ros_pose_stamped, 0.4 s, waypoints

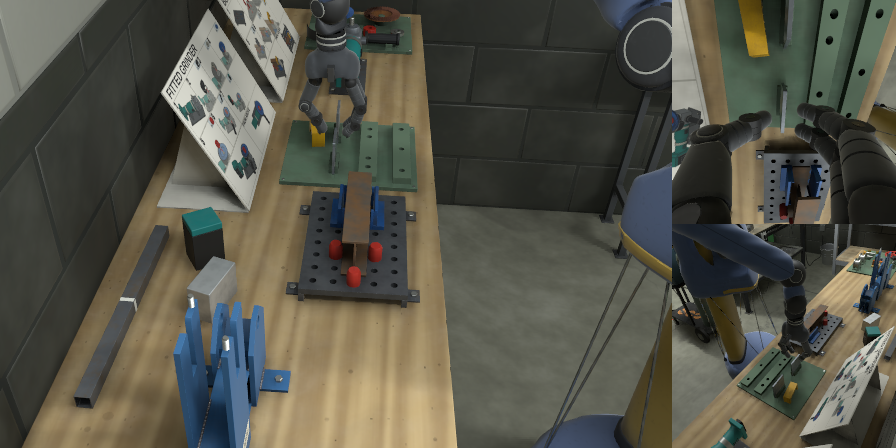R 360 -762 108, -5 4 -100, -80 59 6, 32, tips 0 -28 177, 15 26 178, -15 26 178. Camera 1110 359 868, -45 -66 -61, -84 54 3
pose: {position: {x: 0.3596, y: -0.7619, z: 0.1078}, orientation: {x: 0.451, y: -0.892, z: -0.028, w: 0.013}}
gripper: {position: 0.0316}
thumb: {thumb_x: 0.0000, thumb_y: -0.0279, thumb_z: 0.1769}
index: {index_x: 0.0152, index_y: 0.0262, index_z: 0.1783}
middle: {middle_x: -0.0152, middle_y: 0.0262, middle_z: 0.1783}

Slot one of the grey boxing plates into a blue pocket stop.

pose: {position: {x: 0.3600, y: -0.7623, z: 0.0867}, orientation: {x: 0.451, y: -0.892, z: -0.028, w: 0.013}}
gripper: {position: 0.0177}
thumb: {thumb_x: 0.0000, thumb_y: -0.0195, thumb_z: 0.1769}
index: {index_x: 0.0152, index_y: 0.0184, index_z: 0.1784}
middle: {middle_x: -0.0152, middle_y: 0.0184, middle_z: 0.1783}
